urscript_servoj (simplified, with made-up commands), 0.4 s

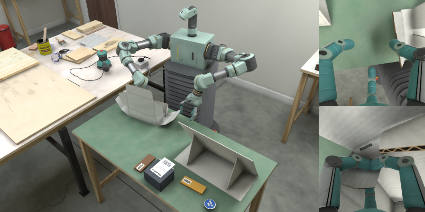R joints 102 24 -121 97 -122 72 117, 578 -135 16, 31 -7 -95, -47 86 -21, 0, tips 0 -9 128, 5 1 127, -11 -1 138. L joints 120 50 -126 109 -97 62 -36, 524 238 117, 25 -23 -94, 26 -92 29, 74, tips 0 45 147, 39 -23 147, -39 -23 147. Torso joints 282. Base. Camera 1721 837 1236, -65 -44 -62, -53 85 -4
right: servoj([1.7801, 0.4163, -2.1121, 1.6880, -2.1283, 1.2627, 2.0446])
right: rq_move(255)
right: set_thumb([0.000, -0.009, 0.128])
right: set_index([0.005, 0.001, 0.127])
right: set_middle([-0.011, -0.001, 0.138])
left: servoj([2.0878, 0.8703, -2.1972, 1.9040, -1.6875, 1.0832, -0.6301])
left: rq_move(122)
left: set_thumb([0.000, 0.045, 0.147])
left: set_index([0.039, -0.023, 0.147])
left: set_middle([-0.039, -0.023, 0.147])
set_torso([0.282])
set_base([0.000, 0.000, 0.0000])

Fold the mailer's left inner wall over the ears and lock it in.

right: servoj([1.7677, 0.4144, -2.1173, 1.6795, -2.1228, 1.2614, 2.0399])
right: rq_move(231)
right: set_thumb([0.000, 0.005, 0.119])
right: set_index([-0.011, -0.007, 0.112])
right: set_middle([0.023, -0.013, 0.101])
left: servoj([1.9821, 0.8602, -2.2003, 1.8402, -1.7003, 0.9898, -0.8607])
left: set_thumb([0.000, 0.046, 0.147])
left: set_index([0.040, -0.023, 0.147])
left: set_middle([-0.039, -0.022, 0.147])
set_base([0.000, 0.000, 0.0001])
